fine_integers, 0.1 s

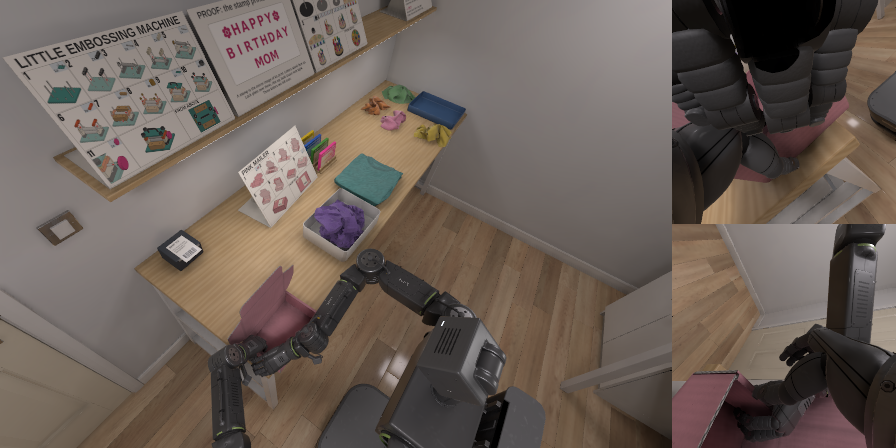R 487 140 103, 55 6 -83, 10 99 13, 49, tips 27 8 105, 17 69 106, 3 69 105, -10 69 102, -23 71 92. L 545 120 22, 0 -2 -100, 6 100 -2, 18, tips 12 -23 105, 18 -54 106, 3 -53 105, -11 -53 102, -23 -54 92. Base. Camera 246 322 1169, 28 -57 -77, -82 -56 12
48743,13973,10266,1756,25541,1349,4853,2662,784,10467,1739,6882,10579,342,6911,10507,-1012,6932,10240,-2308,7105,9179,54518,12041,2249,968,31391,-354,1822,1202,-2266,10496,1766,-5364,10552,331,-5333,10517,-1073,-5315,10180,-2266,-5383,9165,0,0,0

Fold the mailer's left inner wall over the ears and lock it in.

47856,8571,12512,1805,25552,1467,4873,2076,811,10477,1742,6865,10578,342,6871,10452,-1011,6947,10241,-2307,7102,9181,54373,12011,2348,966,31382,-344,2465,1212,-2050,10495,1764,-5760,10552,333,-5747,10519,-1072,-5768,10180,-2310,-5883,9159,-21,1,3
